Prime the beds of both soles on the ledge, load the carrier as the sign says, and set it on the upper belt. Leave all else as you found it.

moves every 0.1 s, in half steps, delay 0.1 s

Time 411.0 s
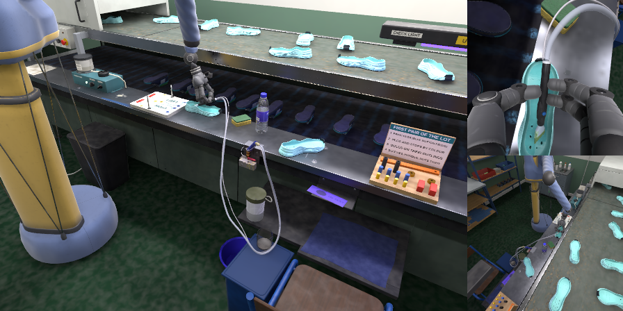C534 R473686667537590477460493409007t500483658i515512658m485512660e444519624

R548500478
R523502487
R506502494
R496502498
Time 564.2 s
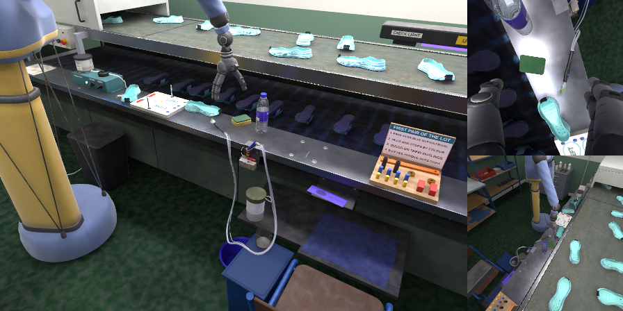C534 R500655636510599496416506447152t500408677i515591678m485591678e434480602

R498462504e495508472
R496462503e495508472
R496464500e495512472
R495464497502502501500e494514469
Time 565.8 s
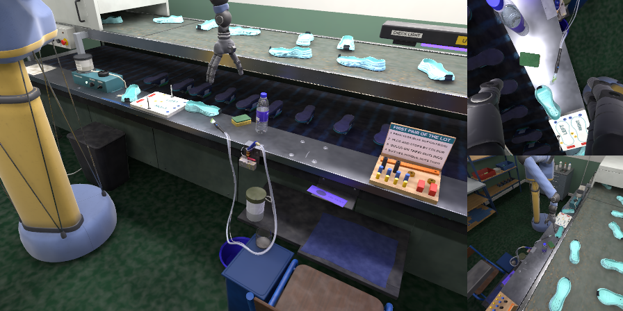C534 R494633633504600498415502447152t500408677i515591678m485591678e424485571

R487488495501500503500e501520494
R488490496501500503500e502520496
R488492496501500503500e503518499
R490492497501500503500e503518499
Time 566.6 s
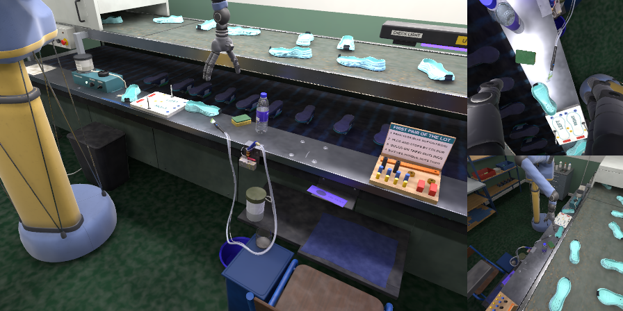C534 R490630631501600500415500447152t500408677i515591678m485591678e421489565

hold
hold
hold
hold
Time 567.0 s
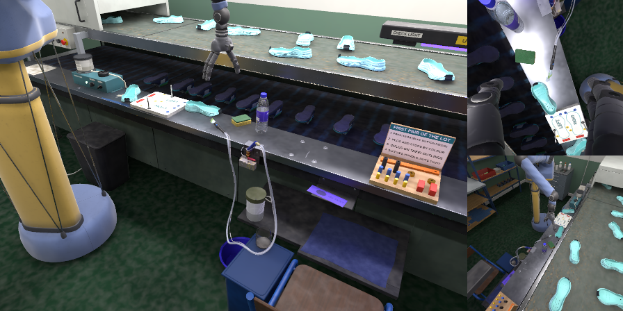C534 R490630631500600500415500447152t500408677i515591678m485591678e421489564

hold
R496498503
hold
hold
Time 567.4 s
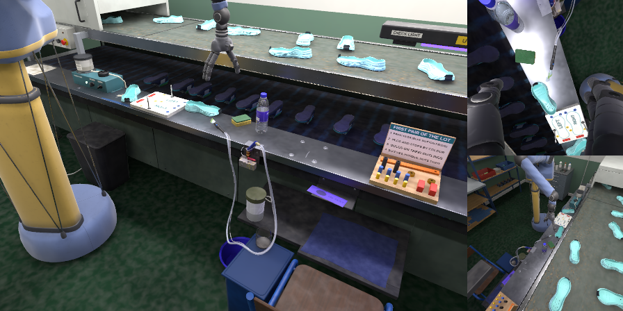C534 R490630631500600500415500447152t500408677i515591678m485591678e421489564

hold
hold
B500499500
B499497499
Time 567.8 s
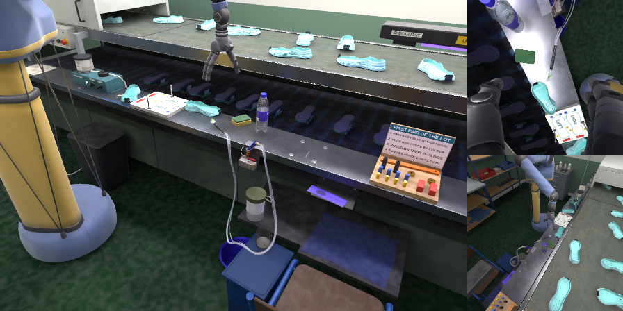C534 R490630631500600500415500447152t500408677i515591678m485591678e421489564

B498495499
B497493499
B496491498
B495489497
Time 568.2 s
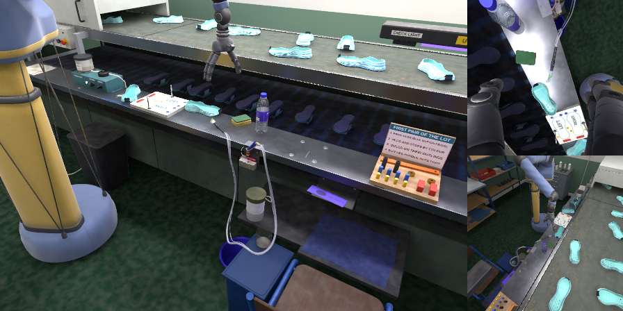C534 R492630630500600500415500448152t500408677i515591678m485591678e423489563

B494488497
R497496501 B494486497
B493484496
B493482496
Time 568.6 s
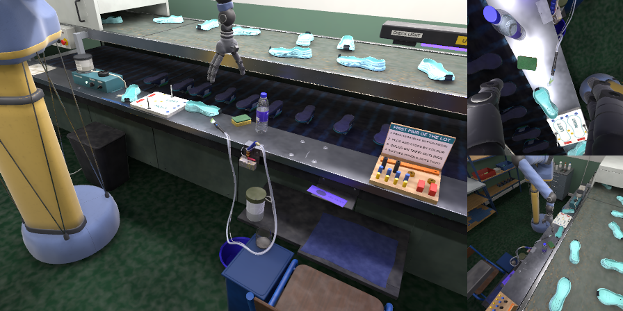C534 R497630625500600500414500448152t500408677i515591678m485591678e427489559

B492480496
B491478495
B490477494
B489476494
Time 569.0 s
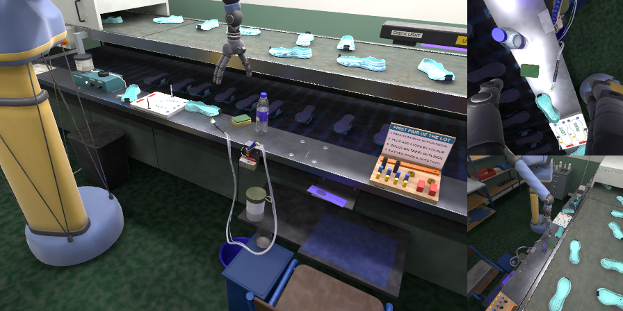C534 R505630618500600500414500449152t500408677i515591678m485591678e435489553

B489474494
B488472494
B487471494
B487470493
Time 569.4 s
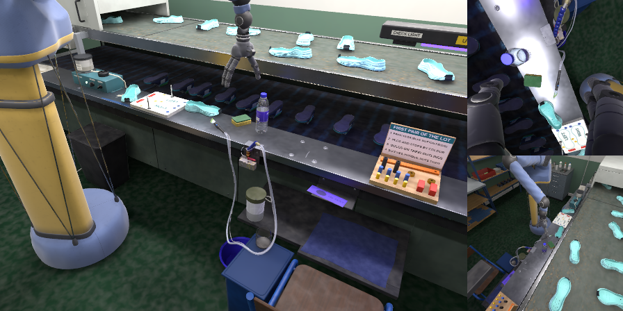C534 R515630608500600500413500451152t500408677i515591678m485591678e444489544

B487468492
B486467492
B485466493
B484465492
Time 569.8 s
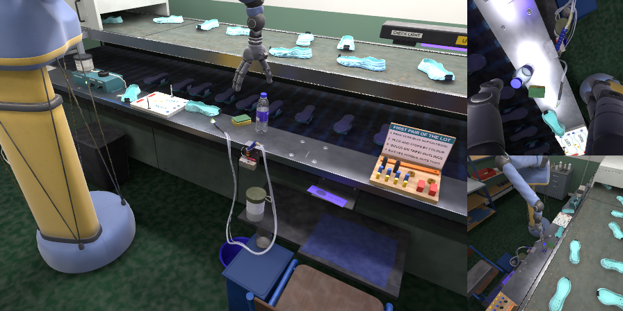C534 R528630596500600500412500453152t500408677i515591678m485591678e455489533

B484463491
B484463491
B484462492
B483461492
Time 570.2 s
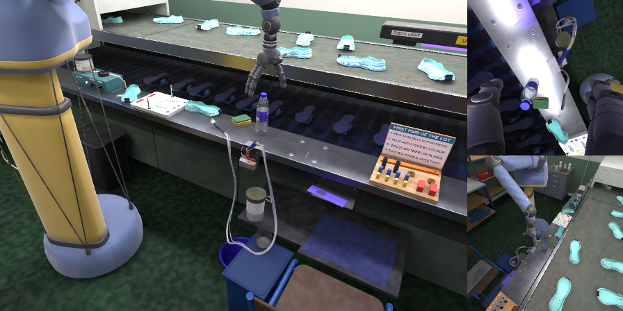C534 R542630581500600500411500455152t500408677i515591678m485591678e468489520

B483461491
B483460490
B482459490
B482459491
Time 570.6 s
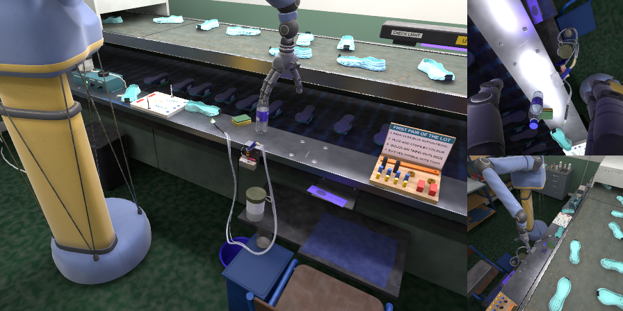C534 R558630565500600500410500457152t500408677i515591678m485591678e482489506

B482459491
B482458490
B482458490
B482458491
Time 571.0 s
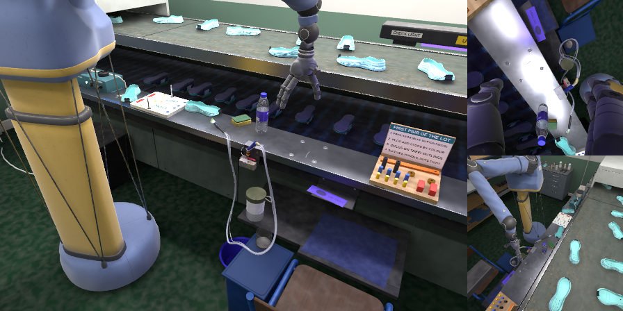C534 R573630547500600500408500460152t500408677i515591678m485591678e495489491

B482458491
B482458490
B482458490
B482459491
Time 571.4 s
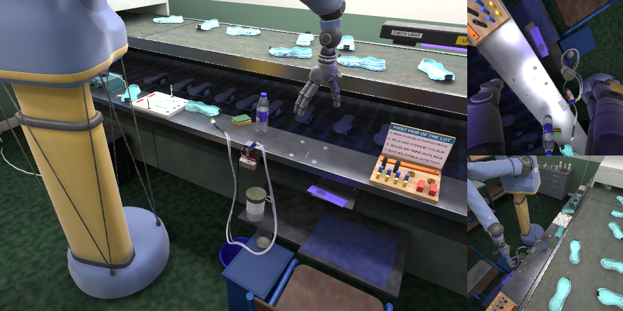C534 R588630529500600500407500463152t500408677i515591678m485591678e509489475

B482459491
B482459490
B482460490
B483460491
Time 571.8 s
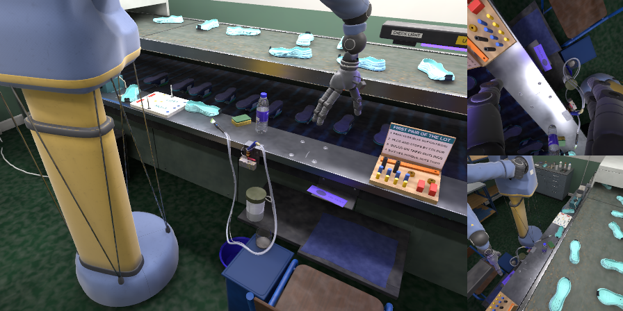C534 R603630511500600500406500465152t500408677i515591678m485591678e522489459

B483461491
B483462491
B484463492
B485464492
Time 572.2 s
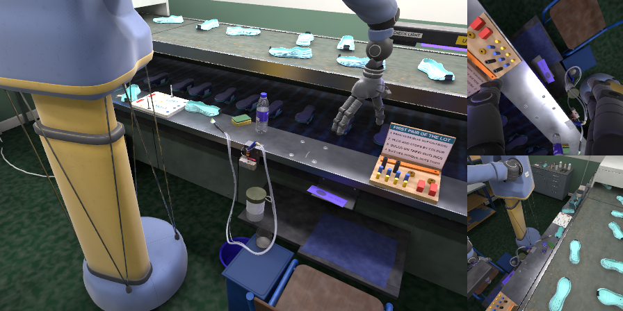C534 R616630493500600500405500468152t500408677i515591678m485591678e534489443

B485464492
B485465492
B485467492
B486469493
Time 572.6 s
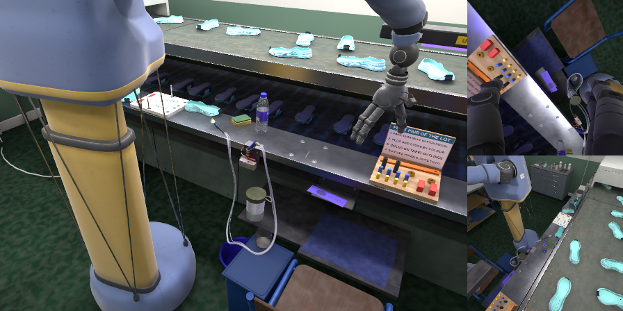C534 R628630477500600500405500470152t500408677i515591678m485591678e544489429

B487469493
B488470493
B488472493
B488474494
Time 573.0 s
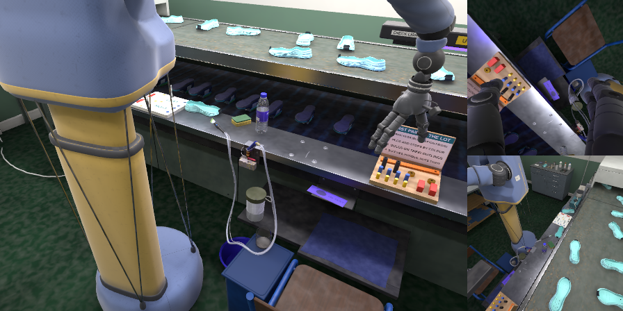C534 R637630462500600500404500472152t500408677i515591678m485591678e553489416

B489475495
B490476495
B491478495
B491480495
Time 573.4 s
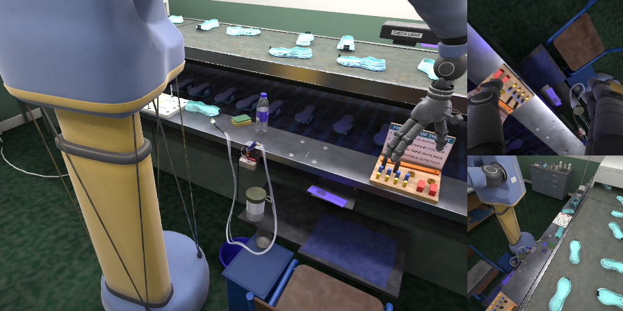C534 R645630450500600500404500474152t500408677i515591678m485591678e560489406

B492482496
B493484496
B494485496
B494487497
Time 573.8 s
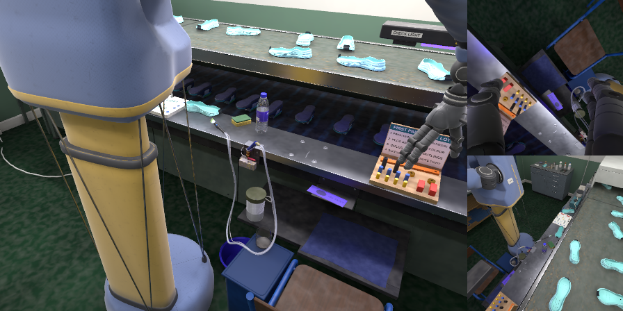C534 R651630442500600500403500475152t500408677i515591678m485591678e565489398

B495489498
B496491498
B497492498
B498494499
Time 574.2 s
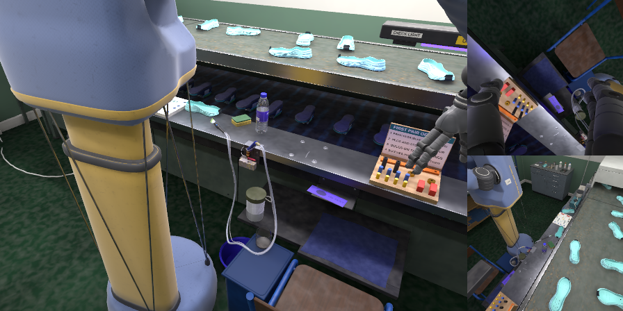C534 R654630436500600500403500476152t500408677i515591678m485591678e568489393

B499496499
hold
hold
hold
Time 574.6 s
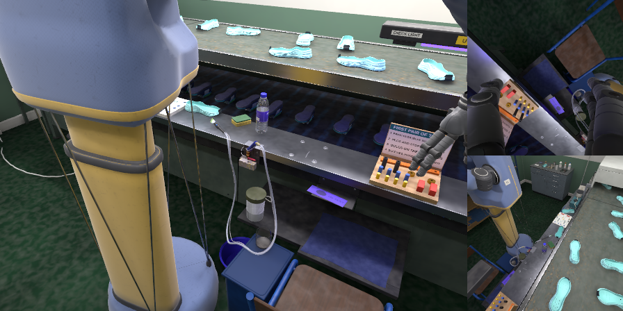C534 R655630434500600500403500476152t500408677i515591678m485591678e569489391

hold
R499506502e511516508
R499516502e511526508
R499528502e511536508
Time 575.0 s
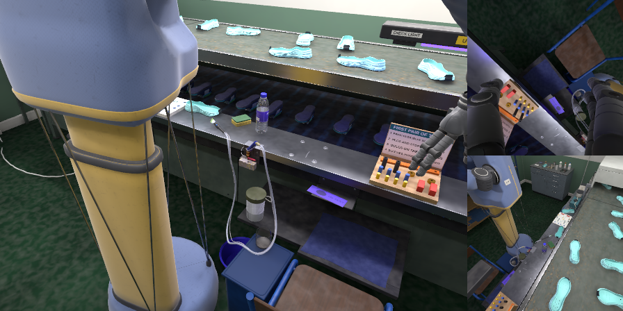C534 R655631434500600500403500476152t500408677i515591678m485591678e569490391

R497536501e510540510
R497544501e512548511
R497546501e511552508
R497538501e511546508
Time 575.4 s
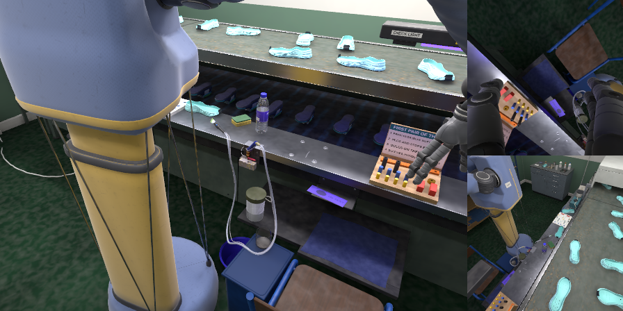C534 R655639434500600500403500476152t500408677i515591678m485591678e570497392

R497532501e510540507
R497532501e509540509
R497534501e510546507
R499532502e510544507
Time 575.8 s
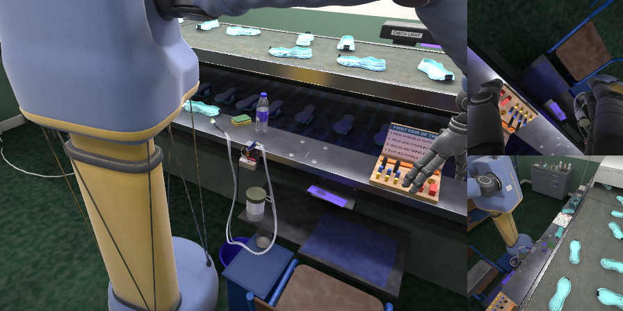C534 R655647434500600500403500476152t500408677i515591678m485591678e570505392

R499532502e510542507
R497534501e510542510
R496538503e510548507
R498536504e510548507
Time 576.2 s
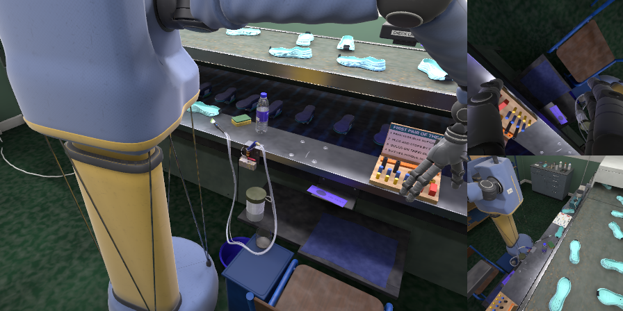C534 R655655434500600500403500476152t500408677i515591678m485591678e570513392

R499534502e510546507
R497536501e510544507
R497534501e510542507
R499530502e510540507
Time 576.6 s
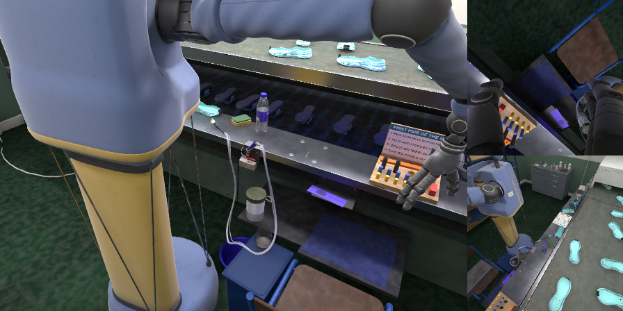C534 R655664434500600500403500476152t500408677i515591678m485591678e570522392

R499530502e510540507
R497530501e509538509
R497536501e509544509
R499538502e508550507
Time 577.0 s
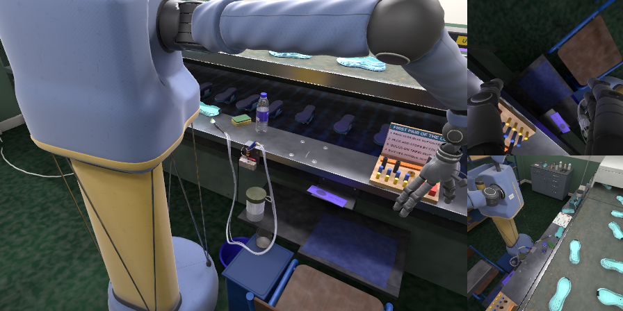C534 R655671434500600500403500476152t500408677i515591678m485591678e570529392

R499540502e508552507
R497536501e508550507
R497530501e506548506
R499518502e508534507
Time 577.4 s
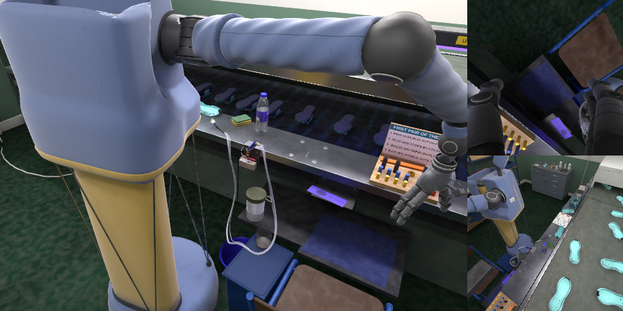C534 R655680434500600500403500476152t500408677i515591678m485591678e570538392

R499508502e510520507
hold
hold
hold
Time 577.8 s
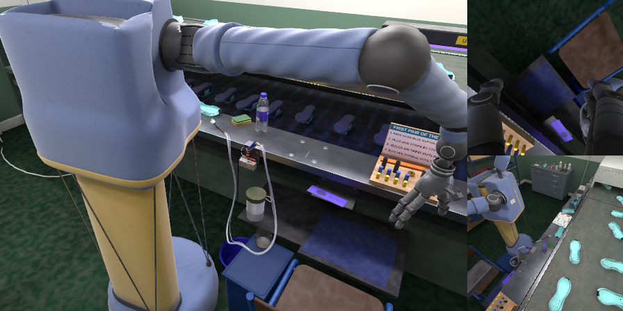C534 R655682434500600500403500476152t500408677i515591678m485591678e569542391

R507498508500496500500t500506500i500494500m500494500
R518500517500492500500t500512500i500488500m500488500
R537502529498484499500t500512500i500488500m500489500
R555504541496476498500t500510499i500489499m500490499
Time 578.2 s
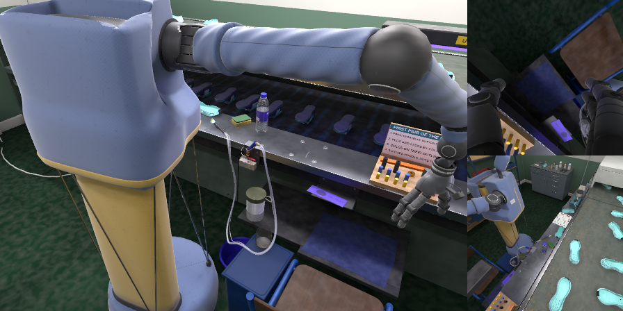C534 R657682435500600500404500473147t500414677i515584679m485584679e571542393

R575506554497468496500t500507500i500489500m500489500e568526568
R588508564497464496500t500506500i500488500m500489500e574532581
R594508569496462495500t500506500i500488500m500488500e578536592
R594510569496460495500t500507500i500495500m500491500e576542598
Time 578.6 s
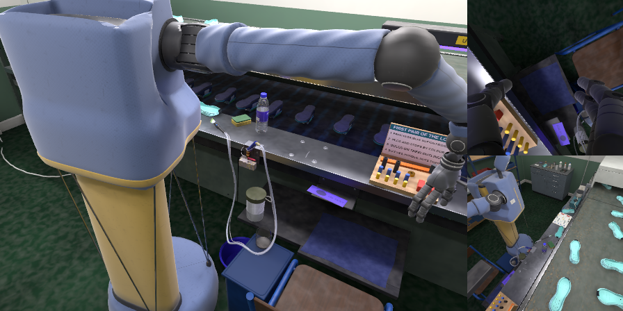C534 R673684446502600499412501453121t500426677i515569678m485570678e583545406

R596508570496458495500t500507500i500495500m500496500
R595508568496460495500t500508500m500498500
R590508565496462495500t500500501i500496500m500497500
R582506558497464494500t500510501i500487500m500487500
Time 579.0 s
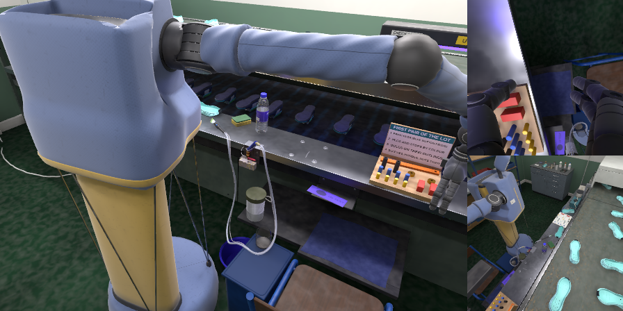C534 R693687460503600497429501429105t500434677i515562678m485562678e597553425

R573504551497468494500t500503500i500499500m500499500
R561502542497474496500t500511499i500495500m500494500
R548502533497480496500t500498499i500506500m500506500
R536500526497484496500
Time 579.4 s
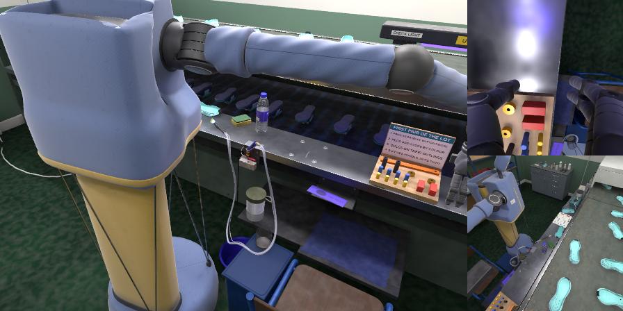C534 R710688471506600497448500415093t500441677i515556678m485556678e606563442

R523498517497488496500
R513498509499494497500
hold
hold
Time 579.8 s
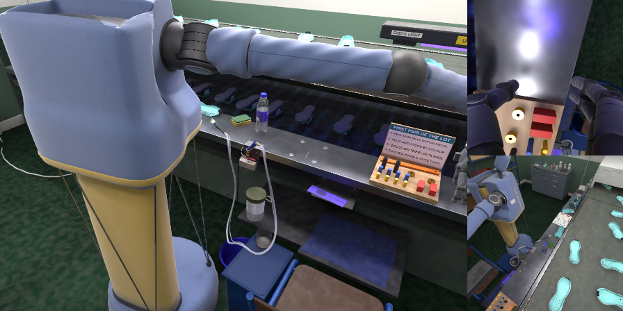C534 R716689475507600496456500410099t500438677i515560678m485560678e609568450

hold
hold
hold
hold
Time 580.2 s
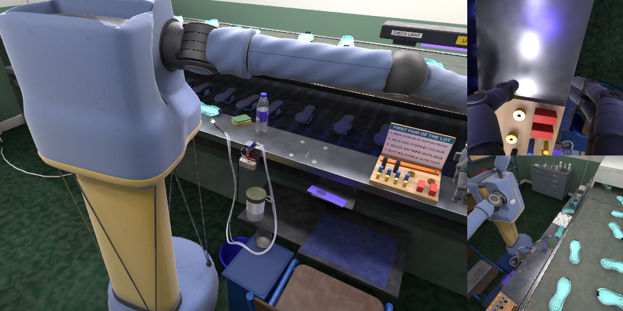C534 R716689475508600496456500410100t500438677i515560678m485560678e609568450

hold
R497494496
hold
hold
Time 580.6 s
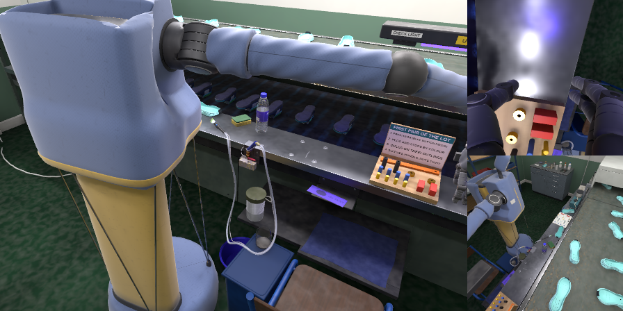C534 R716689475508600496456500410100t500438677i515560678m485560678e609568450

hold
R499500511
R502506526
R506512544
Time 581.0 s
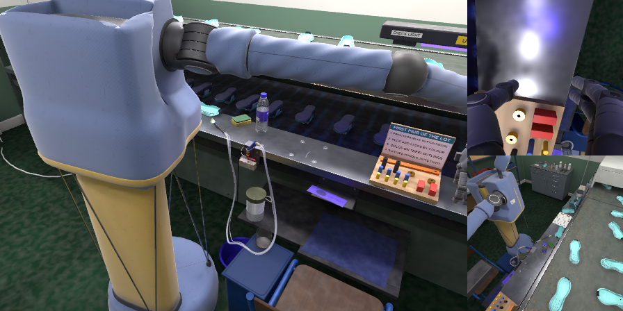C534 R717689476508600496456500410100t500438677i515560678m485560678e609568451

R509518555
R505522553
R499526543
R494520524
